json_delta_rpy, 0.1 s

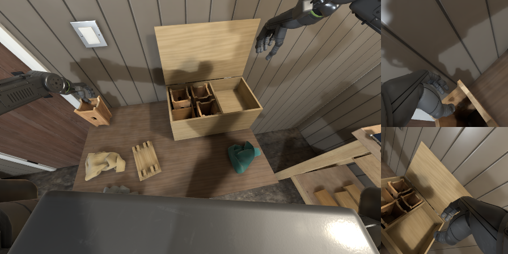R 543 -204 402, 0 0 -100, 92 40 0, 30, tips 13 18 104, 17 61 105, 4 61 105, -11 61 102, -23 63 92. L 568 538 143, 0 0 -100, -98 -18 0, 29, tips 12 -19 104, 20 -60 105, 5 -61 105, -8 -34 56, -18 -32 50. Base. Head 3 57. Camera 123 5 612, 54 3 -84, 5 -100 0

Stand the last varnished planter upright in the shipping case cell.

{"left": {"position": {"x": 0.8, "y": -0.3, "z": -4.4}, "grip": 0.37}}
